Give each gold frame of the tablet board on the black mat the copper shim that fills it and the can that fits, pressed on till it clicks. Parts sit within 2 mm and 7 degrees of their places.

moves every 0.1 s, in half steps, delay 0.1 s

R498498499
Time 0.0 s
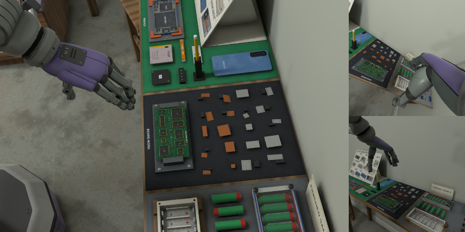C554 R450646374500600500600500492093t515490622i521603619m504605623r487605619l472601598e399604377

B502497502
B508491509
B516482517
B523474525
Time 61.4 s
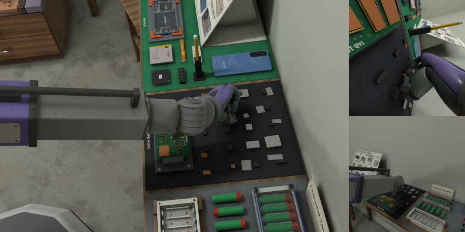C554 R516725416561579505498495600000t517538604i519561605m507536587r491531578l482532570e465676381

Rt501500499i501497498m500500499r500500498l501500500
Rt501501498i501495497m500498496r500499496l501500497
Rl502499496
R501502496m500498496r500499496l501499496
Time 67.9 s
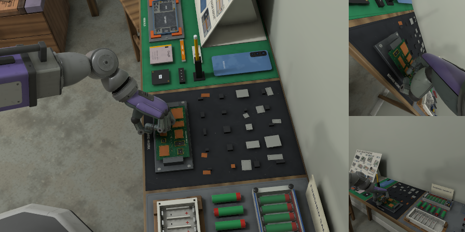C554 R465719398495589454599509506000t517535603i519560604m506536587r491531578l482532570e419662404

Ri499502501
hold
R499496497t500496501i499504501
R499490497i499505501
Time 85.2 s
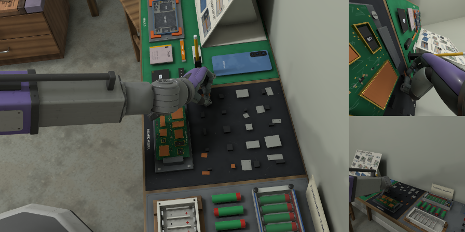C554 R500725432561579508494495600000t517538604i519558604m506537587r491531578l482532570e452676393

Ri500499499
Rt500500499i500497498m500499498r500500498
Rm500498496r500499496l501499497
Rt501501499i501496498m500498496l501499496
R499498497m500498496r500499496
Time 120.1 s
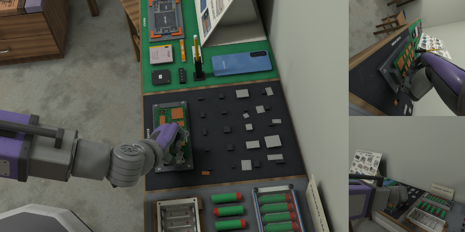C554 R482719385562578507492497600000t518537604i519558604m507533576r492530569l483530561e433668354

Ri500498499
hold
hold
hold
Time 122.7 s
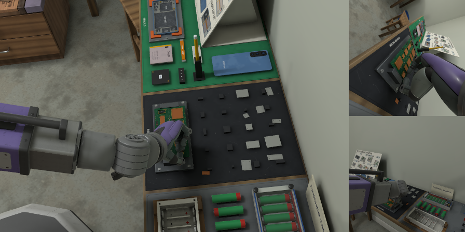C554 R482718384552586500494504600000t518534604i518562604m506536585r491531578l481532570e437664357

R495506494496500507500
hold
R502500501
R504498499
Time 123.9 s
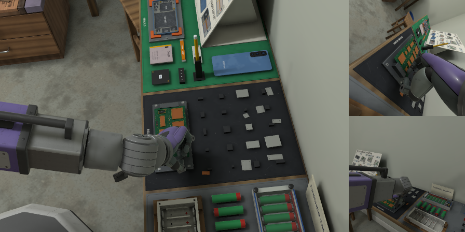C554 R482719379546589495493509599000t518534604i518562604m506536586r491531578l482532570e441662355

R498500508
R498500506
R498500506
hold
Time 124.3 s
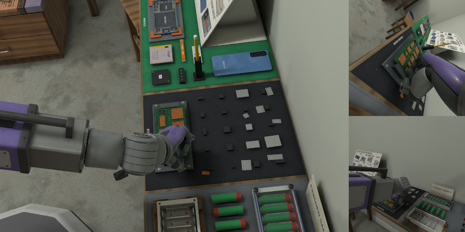C554 R482719380546589495494509599000t518534604i518562604m506536586r491531578l482532570e441662356

hold
hold
R498492499t500496500i499504501
R500484500500502500500i499505501
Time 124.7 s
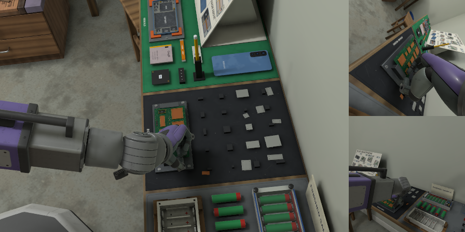C554 R482719381546589495494509599002t518533604i518563604m506537586r491531578l482532570e440662356

R500482500499512502500i500503501
R500484500497522503500
R503488499496530505500
R505492497496534507500
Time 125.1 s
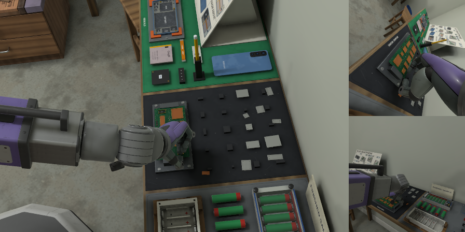C554 R482716380542590487508511599006t518530604i518566605m506537586r491531578l482532570e439659359

R505496497496536507500
R504496499498538506500
R504498499498538506500
R504498499498538508500
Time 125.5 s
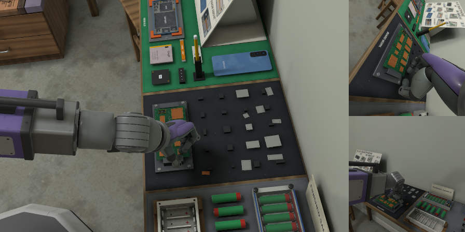C554 R483715380533591477530513594006t518530604i518566605m506537586r491531578l482532570e437657363

R504498499498538508500
R505500497500538508500
R504500499500538508500
R504498499500538508500
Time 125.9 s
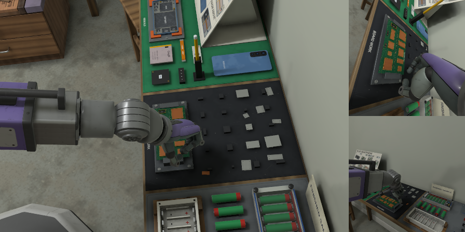C554 R484716379518593467557518580006t518530604i518566605m506537586r491531578l482532570e438656369

R505498497502538507500
R505498497502538507500
R505498497502538507500
R504498499502538507500
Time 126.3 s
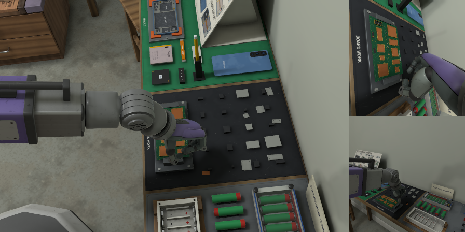C554 R484716379504594465574520564006t518530604i518566605m506537586r491531578l482532570e440656372

R504498499504538508500
R504500499504538508500
R505500497504538508500
R505498497505538506500
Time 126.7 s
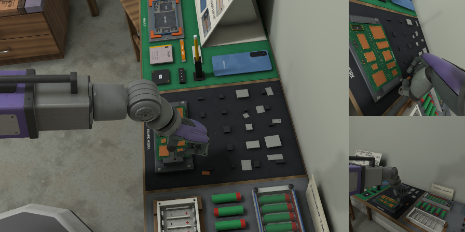C554 R485716379488594469589524538006t518530604i518566605m506537586r491531578l482532570e444655376

R503498497505538506500
R503498499505538506500
R504498499505538506500
R504498499506538506500
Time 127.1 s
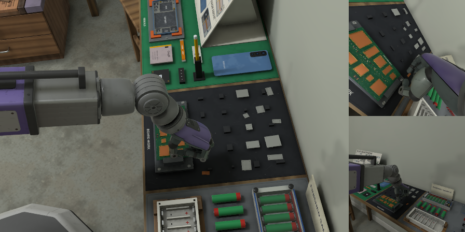C554 R486716379476595478596527512006t518530604i518566605m506537586r491531578l482532570e448654379

R505498497507538504500
R505498497507538504500
R504500499507540504500
R503500499507540504500
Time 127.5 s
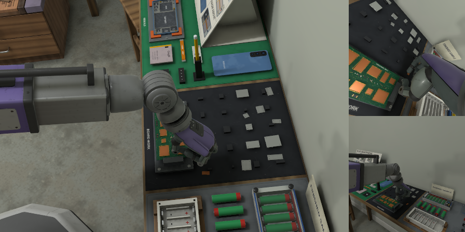C554 R487716379468594491594530486006t518530604i518566605m506537586r491531578l482532570e452654379

R503498499506538502500
R503498497506538502500
R505500497508538502500
R505500497508538502500
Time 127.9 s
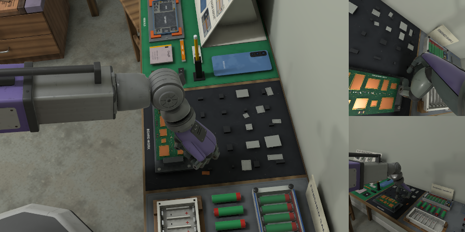C554 R487716380466594504587533464006t518530604i518566605m506537586r491531578l482532570e454654380

R504498499508538500500
R503498499509540499500
R503498499508538500500
R503498499506536500500
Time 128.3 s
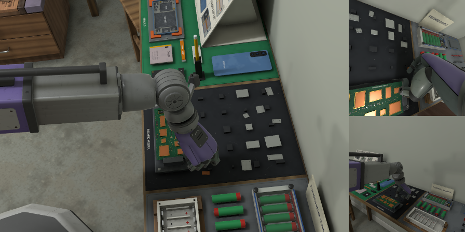C554 R489716380470593521572537441006t518530604i518566605m506537586r491531578l482532570e457654379

R503498499506532500500
R503498499504524499500
R503498499504520499500
R501498498503518499500
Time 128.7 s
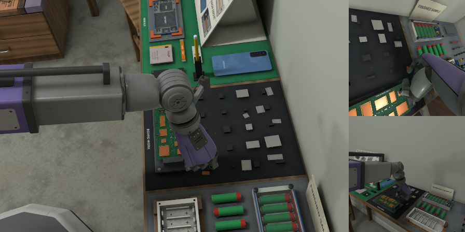C554 R490716381475592530559539429006t518530604i518566605m506537586r491531578l482532570e459653379

R501498498503518497500
R503498499505520497500
R503500499504520499500
R500500500503520499500
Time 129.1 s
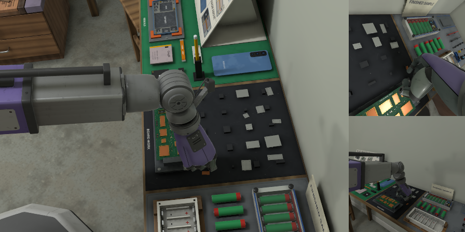C554 R490716381481591536548540422006t518530604i518566605m506537586r491531578l482532570e459653378

R500498500503520499500
R501498498504518499500
R501498498503510499500
hold
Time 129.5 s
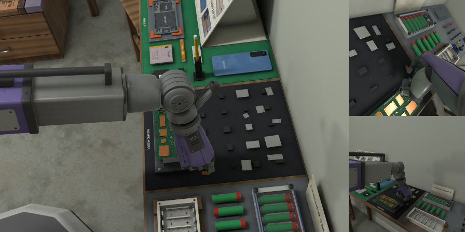C554 R491716381486591540539542418006t518530604i518566605m506537586r491531578l482532570e459653378

hold
R501498498503508499500
R503498499503516499500
R503498499503520497500
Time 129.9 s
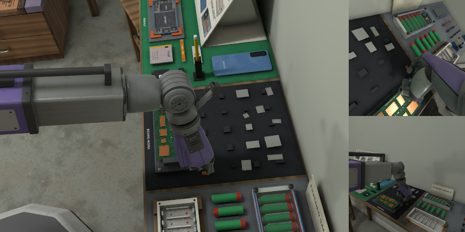C554 R491716381489591541536542417006t518530604i518566605m506537586r491531578l482532570e459653378

R502500501503520497500
R500500500503520499500
R501498498503520499500
R501498498503520497500
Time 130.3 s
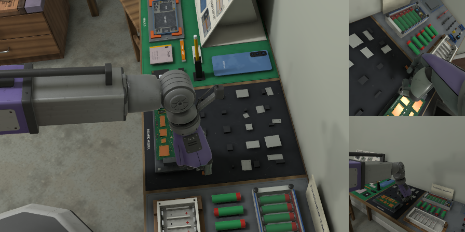C554 R492716381497590544522543413006t518530604i518566605m506537586r491531578l482532570e459654379

R501500498503520497500
R502500501503520497500
R502500501503520497500
R500502500503520497500
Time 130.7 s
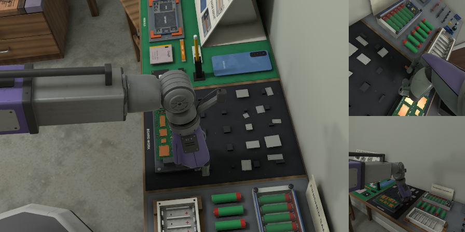C554 R493716381506589546510545411006t518530604i518566605m506537586r491531578l482532570e459654379

R501502498503520497500
R501502498503520497500
R500504500503518499500
R498504499
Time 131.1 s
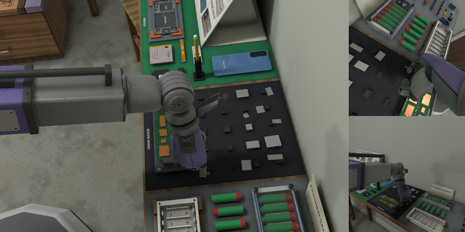C554 R494717381515588546498547412006t518530604i518566605m506537586r491531578l482532570e459655379

R498504499500504500500
hold
hold
hold
R499510497
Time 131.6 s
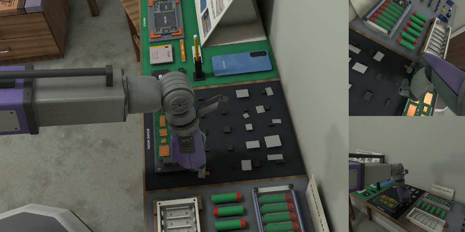C554 R493718381515588546496547412006t518530604i518566605m506537586r491531578l482532570e459655379

R499522497
R500526500
R500522500501500498500
R498516499
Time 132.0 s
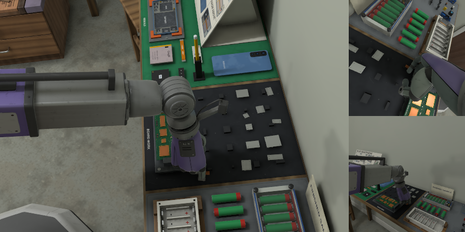C554 R493722381515588546496547412006t518530604i518566605m506537586r491531578l482532570e459659379

R499510497
hold
hold
hold
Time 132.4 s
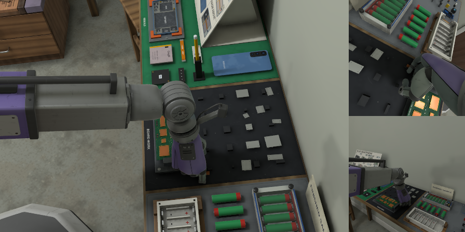C554 R494724381516587546497547412006t518530604i518565605m506537586r491531578l482532570e459661379

R499500496i499500500
R498500487
R498500480
R498500479
R499500483
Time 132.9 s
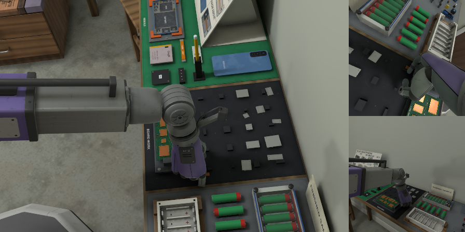C554 R493724378516587546497547412005t518530604i518564605m506537586r491531578l482532570e459661377

R499500491
Ri499502500
hold
Ri499503501
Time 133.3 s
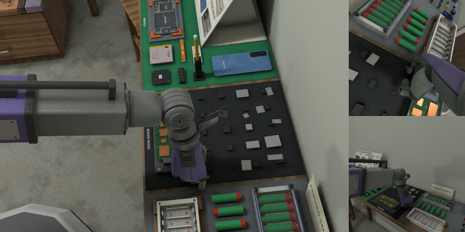C554 R493725377516587546497547412005t518530604i518564604m506537586r491531578l482532570e459661376

hold
R498496499
R499492502
R499482502
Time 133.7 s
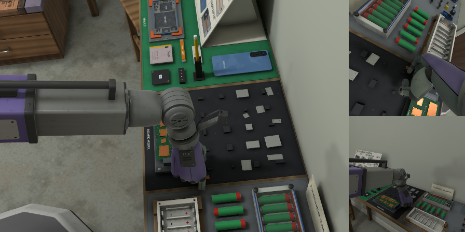C554 R493724377516588546497547412006t518530604i518566605m506537586r491531578l482532570e459661376

R499466502i500500501
R499466502i500499500
R497480501
R500492500
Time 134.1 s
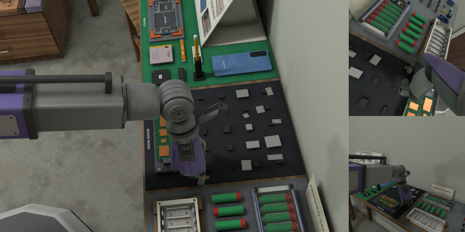C554 R493719378516588546497547412006t518530604i518566606m506537586r491531578l482532570e458657376

hold
hold
hold
R498490499499488502500t500503500i501497499
R497484501497476503500t500505499i501495498m500499499r500500499l501500500
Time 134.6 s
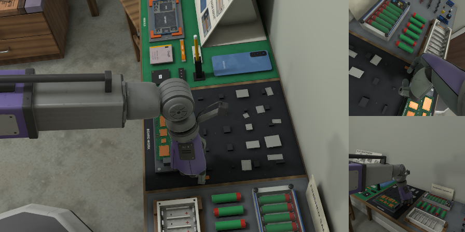C554 R493718378515588546497547412006t518530604i518566605m506537586r491531578l482532570e459655376

R496486501497476503500t500501500i500499499m500500501r500500499l500500501
R495494503497478503500t500501499i500498499m500500501
R497496503499480504500t500507497i501492496m500499497r500499497l501500498
R497496503499480504500t500500501i500500501m499500500r500499500l501501500
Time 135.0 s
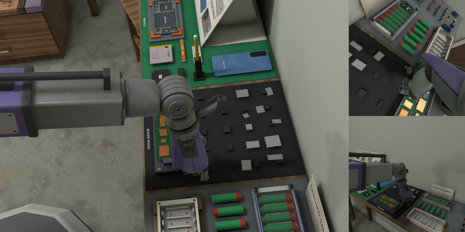C554 R493716378506589546510545411002t518533603i518563604m506536587r491531578l482532570e459654376

R495496503497480503500m500500501r500500501
R495498503497480501500i499504502
R497498503497480501500l500500501
R497498503497480503500
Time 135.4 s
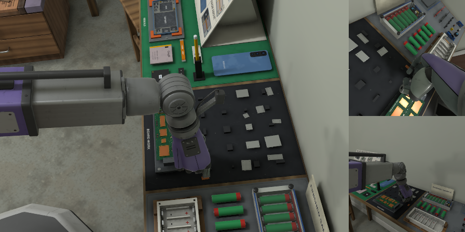C554 R492716379497590544524544413001t518533604i518562604m506536587r491531579l482532570e459654377

R497498503497480503500r500500499
R497498503497482501500
R497498503497480501500
R497498503497480501500
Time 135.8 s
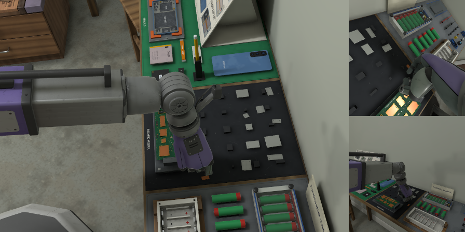C554 R491716380489591541535542417001t518533604i518562604m506536587r491531578l482532570e459653377

R497498503497480501500
R495498503496480501500
R495498503496480501500
R497500503497482501500
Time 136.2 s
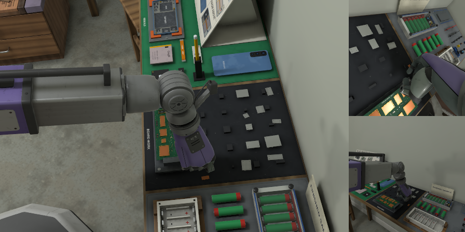C554 R490716381482591536547540422001t518533604i518562604m506536587r491531578l482532570e458653379

R497500503497482501500
R497498503497480501500
R496498505496480501500
R496498505496480501500
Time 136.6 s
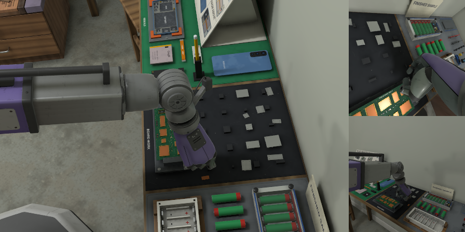C554 R489716381476592531558539429001t518533604i518562604m506536587r491531578l482532570e458653380

R494498505496472501500
R494498506493464502500
R493498508493462502500
R493498508494462500500
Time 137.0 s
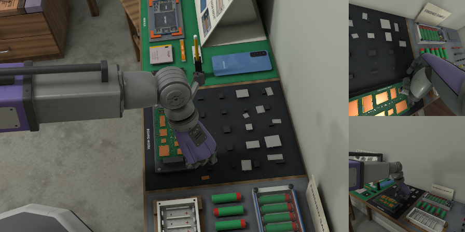C554 R488716382470593522570537439001t518533604i518562604m506536587r491531578l482532570e457653381

R493498508492462500500
R495498509492462500500
R495500509492460498500
R493500508494460498500
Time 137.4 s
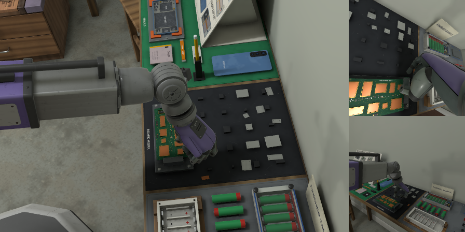C554 R487716384465594507585534459001t518533604i518562604m506536587r491531578l482532570e455653383

R493498508494462498500
R493498508492462498500
R493498508493462496500
R493498508493462496500
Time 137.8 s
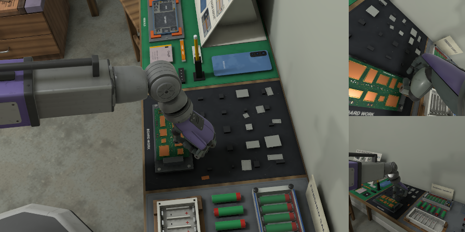C554 R486716386468594490594531487001t518533604i518562604m506536587r491531578l482532570e451654385

R494498506495462496500
R493498508495462496500
R493498508495462494500
R493498508495462494500
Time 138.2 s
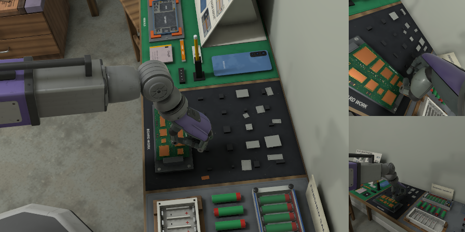C554 R485716387475594477595528513001t518533604i518562604m506536587r491531578l482532570e447654385

R493498508495462494500
R493498508495462494500
R493498508496462492500
R493498508496462492500
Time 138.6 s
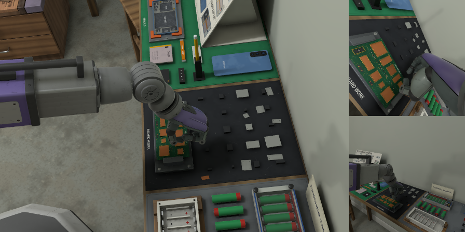C554 R484716389487594468589525539001t518533604i518562604m506536587r491531578l482532570e443655385

R493500508496462492500
R493500508498462493500
R493498508498462493500
R493498508499464491500
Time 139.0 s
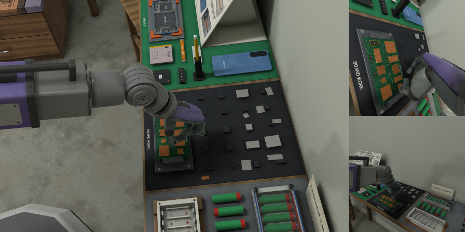C554 R483716391502593464575522562001t518533604i518562604m506536587r491531578l482532570e440655383

R493500508500462492500
R494498506500464494500
R497498503499478496500
hold
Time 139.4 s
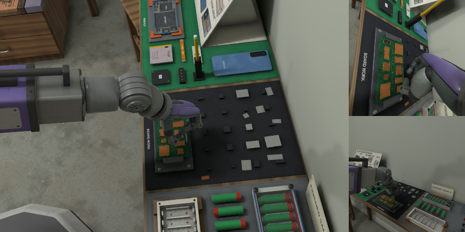C554 R483715393516593466558519579001t518533604i518562604m506536587r491531578l482532570e438656381

hold
hold
R497498503501484496500
R494498506500468494500
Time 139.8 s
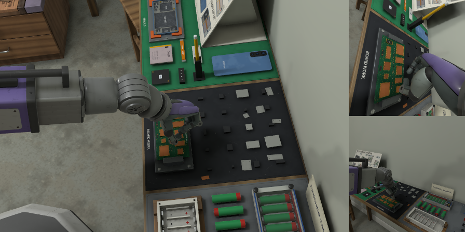C554 R483716393520592467554518582001t518533604i518562604m506536587r491531578l482532570e437656380

R493498508500462492500
R493500508502462492500
R493500508502462492500
R493500508502462492500
